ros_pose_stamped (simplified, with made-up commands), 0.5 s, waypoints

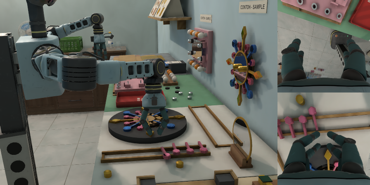R 391 -414 75, -9 -21 -97, -94 35 1, 17, tips 19 -17 131, 19 16 131, -19 16 131, -19 -17 131. L 382 394 227, 0 0 -100, 0 -100 0, 112, tips 19 66 131, 19 -66 131, -19 -66 131, -19 66 131. Base. Camera 53 -1240 488, 31 90 -29, 94 -34 -4
right_pose: {position: {x: 0.3912, y: -0.4141, z: 0.0751}, orientation: {x: 0.566, y: -0.817, z: 0.062, w: 0.096}}
right_gripper: {position: 0.0168}
right_thumb: {thumb_x: 0.0186, thumb_y: -0.0167, thumb_z: 0.1313}
right_index: {index_x: 0.0186, index_y: 0.0163, index_z: 0.1311}
right_middle: {middle_x: -0.0186, middle_y: 0.0161, middle_z: 0.1312}
right_ring: {ring_x: -0.0186, ring_y: -0.0165, ring_z: 0.1314}
left_pose: {position: {x: 0.3822, y: 0.3941, z: 0.2273}, orientation: {x: 1.000, y: -0.001, z: -0.001, w: 0.001}}
left_gripper: {position: 0.1117}
left_thumb: {thumb_x: 0.0186, thumb_y: 0.0661, thumb_z: 0.1310}
left_index: {index_x: 0.0186, index_y: -0.0661, index_z: 0.1310}
left_middle: {middle_x: -0.0186, middle_y: -0.0661, middle_z: 0.1310}
left_ring: {ring_x: -0.0186, ring_y: 0.0661, ring_z: 0.1310}
base: {forward: 0.0000, left: 0.0000, turn_left: 0.000}

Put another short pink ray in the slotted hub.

right_pose: {position: {x: 0.3949, y: -0.5017, z: 0.0564}, orientation: {x: 0.650, y: -0.750, z: 0.078, w: 0.094}}
right_gripper: {position: 0.0172}
right_index: {index_x: 0.0186, index_y: 0.0169, index_z: 0.1311}
right_middle: {middle_x: -0.0186, middle_y: 0.0162, middle_z: 0.1312}
right_ring: {ring_x: -0.0186, ring_y: -0.0166, ring_z: 0.1313}
left_pose: {position: {x: 0.3824, y: 0.3939, z: 0.2273}, orientation: {x: 1.000, y: -0.001, z: 0.000, w: 0.000}}
base: {forward: 0.0000, left: 0.0001, turn_left: 0.000}
